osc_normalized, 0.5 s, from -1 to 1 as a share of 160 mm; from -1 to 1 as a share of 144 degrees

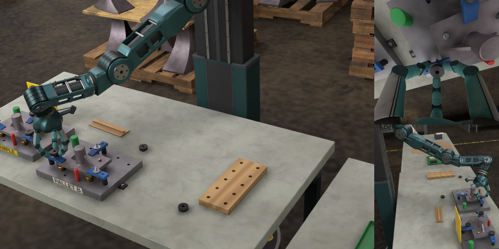R 550 -263 88, 1 0 -100, 76 65 0, 32, tips 0 -24 152, 21 12 152, -22 13 152. Base. Camera 1514 1021 1080, -68 -51 -52, -56 82 -8

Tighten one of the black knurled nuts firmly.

[-0.005, 0.002, -0.001, 0.002, 0.003, 0.413, 0.54, 0.000, 0.000, 0.000, 0.013, 0.007, 0.001, 0.000, 0.000, 0.000, 0.000, 0.000, 0.000]
